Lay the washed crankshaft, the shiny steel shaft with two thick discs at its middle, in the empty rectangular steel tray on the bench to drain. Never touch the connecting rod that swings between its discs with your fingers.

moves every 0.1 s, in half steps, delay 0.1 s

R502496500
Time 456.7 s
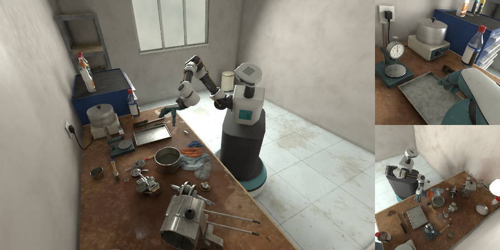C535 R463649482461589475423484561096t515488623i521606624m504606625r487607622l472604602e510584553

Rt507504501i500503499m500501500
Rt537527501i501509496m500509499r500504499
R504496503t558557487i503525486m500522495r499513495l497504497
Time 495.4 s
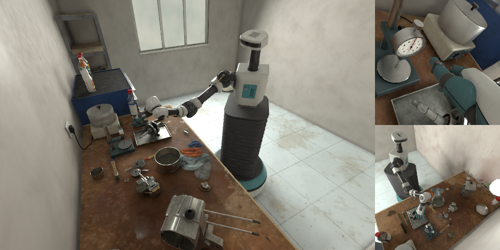C535 R421665486497600497412499548000t564596580i523581605m505584611r487578606l468568591e499653524

hold
hold
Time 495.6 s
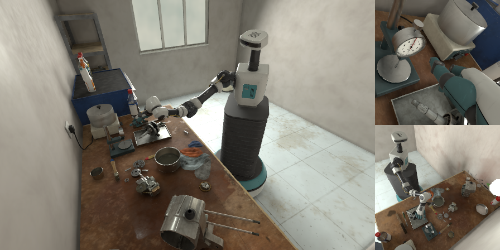C535 R421665486497600497412499548000t564596580i523581605m505584611r487578606l468568591e499653524

done
